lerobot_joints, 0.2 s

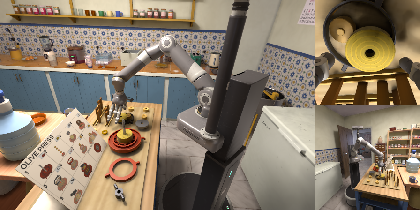R joints -3 51 36 91 -60 55 -78, 626 278 88, 13 -2 -99, -54 83 -9, 106, tips 0 -66 176, 30 122 159, 0 64 178, -30 124 157. Torso joints 808. Base. Camera -356 738 758, 66 -56 -49, -63 -77 3
{"j1.pos": -3.2, "j2.pos": 51.1, "j3.pos": 36.0, "j4.pos": 91.3, "j5.pos": -60.4, "j6.pos": 54.9, "j7.pos": -78.4, "grip.pos": 70, "thumb_x.pos": 0.0, "thumb_y.pos": -65.9, "thumb_z.pos": 176.2, "index_x.pos": 30.3, "index_y.pos": 122.3, "index_z.pos": 159.2, "middle_x.pos": 0.0, "middle_y.pos": 63.7, "middle_z.pos": 178.3, "ring_x.pos": -30.3, "ring_y.pos": 124.3, "ring_z.pos": 157.2, "t1.pos": 807.8, "forward.pos": 0.0, "left.pos": 0.0, "turn_left.pos": 0.0}

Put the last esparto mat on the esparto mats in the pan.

{"j1.pos": -4.2, "j2.pos": 48.4, "j3.pos": 33.9, "j4.pos": 96.7, "j5.pos": -63.3, "j6.pos": 46.3, "j7.pos": -67.9, "grip.pos": 70, "thumb_x.pos": 0.0, "thumb_y.pos": -65.4, "thumb_z.pos": 176.0, "index_x.pos": 30.3, "index_y.pos": 125.0, "index_z.pos": 156.5, "middle_x.pos": 0.0, "middle_y.pos": 63.6, "middle_z.pos": 178.3, "ring_x.pos": -30.3, "ring_y.pos": 123.4, "ring_z.pos": 157.8, "t1.pos": 807.8, "forward.pos": 0.2, "left.pos": 0.0, "turn_left.pos": 0.0}
